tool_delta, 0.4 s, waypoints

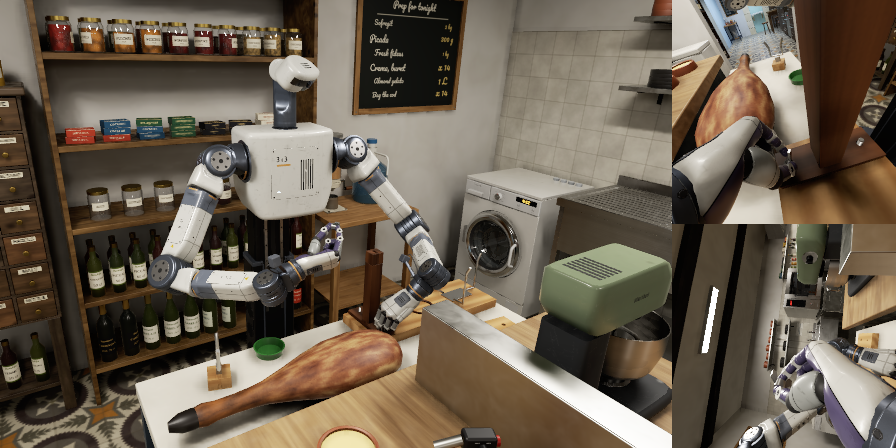R 6 434 1156, 27 -60 75, 96 11 -25, 0, tips 16 38 124, 16 56 124, 7 45 63, -10 43 56, -22 42 50. L 165 775 1254, -23 93 30, 80 0 61, 2, tips 19 -35 124, 15 -62 125, 7 -43 70, -10 -41 62, -21 -40 56. Base. Camera 841, 1 34 94, 100 -3 0

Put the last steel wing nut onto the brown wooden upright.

R500501499t502512496i502489496m500500500r500500500l501500500 L499500500487498532506t496505500i500498500m500500502r500500501l500501501 B500500500
